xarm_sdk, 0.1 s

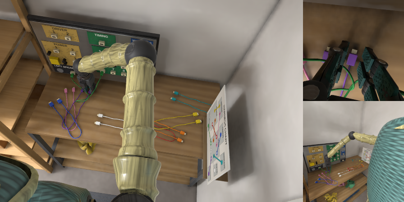R 851 -98 791, 7 -5 -100, -52 -85 0, 28. Camera 33 -214 1954, 49 -17 -85, -21 -98 8
arm.set_servo_cartesian([850.9, -97.7, 791.5, 179.9, -5.0, -31.3])
arm.set_gripper_position(210)

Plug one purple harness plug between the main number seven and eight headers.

arm.set_servo_cartesian([850.2, -97.4, 781.3, 179.9, -5.2, -31.3])
arm.set_gripper_position(209)
